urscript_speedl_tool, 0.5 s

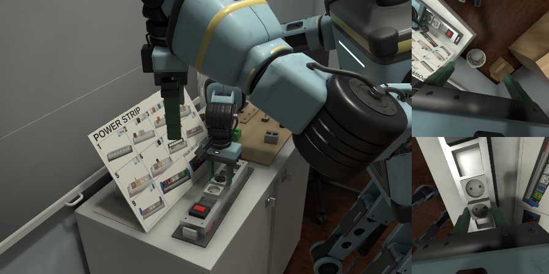R 25 689 924, 0 100 0, -90 0 43, 45. L -56 294 574, 0 100 0, 1 0 -100, 110. Base. Camera 753, -1 51 86, 100 2 0

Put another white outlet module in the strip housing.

speedl(in_tool([0.000, 0.000, 0.010, 0.00, 0.00, 0.00]), a=5) # right
rq_move(173) # right
speedl(in_tool([0.000, 0.000, 0.000, 0.00, 0.00, 0.00]), a=5) # left
rq_move(0) # left
set_base([0.000, 0.000, 0.000])
